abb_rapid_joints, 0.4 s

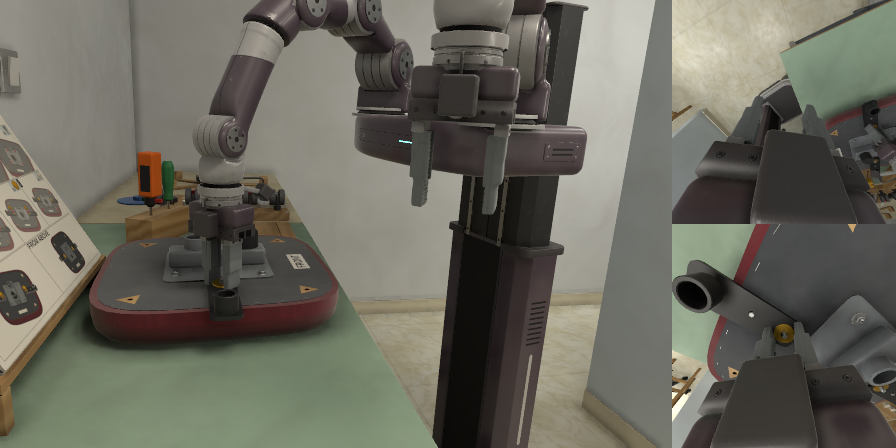R joints -30 56 27 68 0 30 -7, 457 40 878, 0 0 -100, 60 -80 0, 29. L joints 42 15 16 119 0 29 3, 298 405 1073, 0 0 -100, 70 -71 0, 58. Torso joints 822. Base. Camera 606 806 1156, -40 -89 -23, -92 40 4
T_ROB_R: MoveAbsJ [-29.9,55.7,27.2,67.6,-0.1,29.6,-7.0], vmax, fine, tool0;
T_ROB_R: g_MoveTo 29.1;
T_ROB_L: MoveAbsJ [42.2,15.2,16.5,118.9,-0.4,29.2,3.0], vmax, fine, tool0;
T_ROB_L: g_MoveTo 57.8;
Set_torso [822.4];
Set_base [0.0,0.0,0.0];

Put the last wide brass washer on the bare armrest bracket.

T_ROB_R: MoveAbsJ [-29.9,55.9,27.1,67.3,-0.1,29.6,-7.0], vmax, fine, tool0;
T_ROB_R: g_MoveTo 36.0;
T_ROB_L: MoveAbsJ [42.2,15.2,16.4,118.8,-0.4,29.2,2.9], vmax, fine, tool0;
Set_base [0.1,-0.2,0.0];
